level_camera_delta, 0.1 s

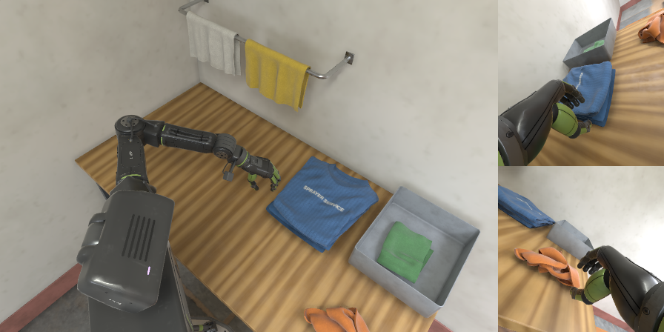R 242 1014 161, 33 86 40, 57 -51 64, 43, tips 15 18 124, 21 75 126, 4 76 125, -12 76 121, -28 78 109. L 52 949 705, 14 99 -2, -99 14 7, 39, tips 15 -20 124, 21 -74 125, 4 -74 125, -12 -74 122, -28 -76 109. Base. Camera 1924, 0 76 65, 100 0 0

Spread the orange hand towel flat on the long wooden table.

R504504460499508498499t500500500i500500500m500500500r500501500l500501500 L499499499500500500501t500500500i500500500m500500500r500501500l500500500 B500500500
